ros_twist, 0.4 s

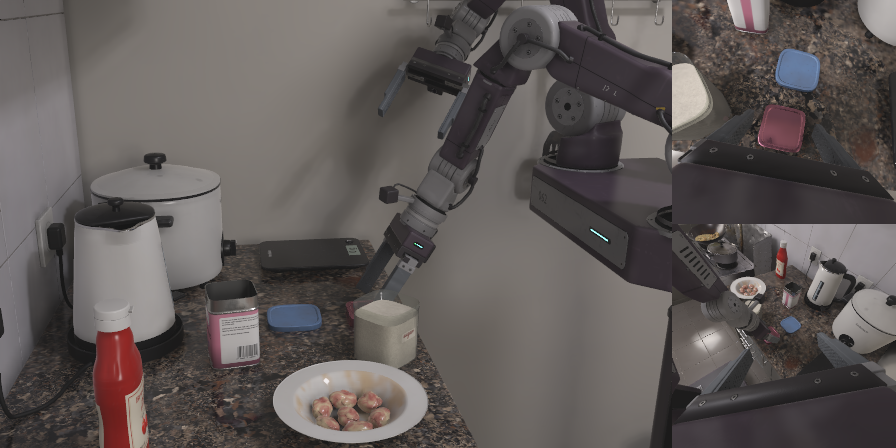R 341 -304 313, 53 52 -67, 83 -48 28, 110. L 449 -120 40, 52 0 -85, 0 -100 0, 100. Camera 654 1024 539, -12 -95 -30, -99 13 0

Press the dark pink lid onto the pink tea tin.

right_twist: {linear: {x: 0.000, y: 0.000, z: 0.000}, angular: {x: 0.00, y: 0.00, z: 0.00}}
right_gripper: {position: 0.110}
left_twist: {linear: {x: 0.004, y: 0.001, z: -0.043}, angular: {x: 0.00, y: 0.00, z: 0.00}}
left_gripper: {position: 0.100}
